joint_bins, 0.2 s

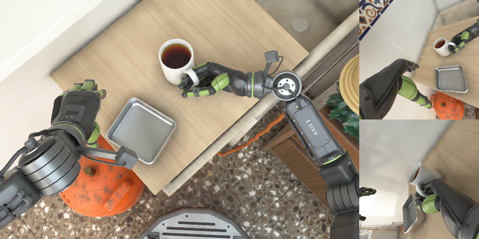R joints 55 20 -48 73 -66 57 -138, 520 67 102, -54 84 -1, 78 50 -37, 0, tips 16 45 121, 23 64 125, 5 50 126, -10 41 59, -21 40 55. L joints -14 127 40 123 100 -64 57, 414 240 234, 0 0 -100, -100 0 0, 96, tips 15 12 123, 21 -106 124, 4 -106 125, -13 -107 122, -28 -104 102. Torso joints 302. Camera 266 81 961, 21 0 -98, 5 -100 1

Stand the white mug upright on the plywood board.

131 128 125 127 127 130 137 125 128 105 129 129 141 128 128 150 130 128 127 130 128 127 130 128 128 128 128 128 128 128 255 128 128 128 128 128 128 128 128 128 128 128 128 128 128 128 128
